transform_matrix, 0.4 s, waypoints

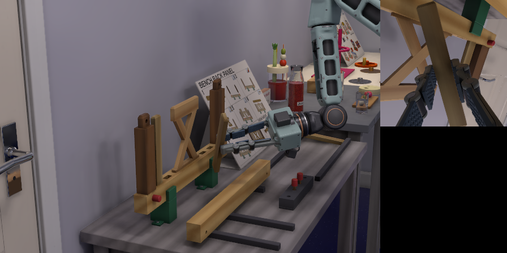R 496 115 933, 77 61 -18, -60 61 -51, 27. Base. Camera -190 1494 1419, 48 -83 -28, -87 -50 -2
matrix: 0.202 -0.604 0.771 0.496 -0.501 0.613 0.611 0.115 -0.841 -0.510 -0.179 0.933; gripper: 0.027
base: 0.000 0.000 0.000

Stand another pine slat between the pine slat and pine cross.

matrix: -0.026 -0.376 0.926 0.541 -0.293 0.889 0.352 0.181 -0.956 -0.262 -0.133 0.964; gripper: 0.000
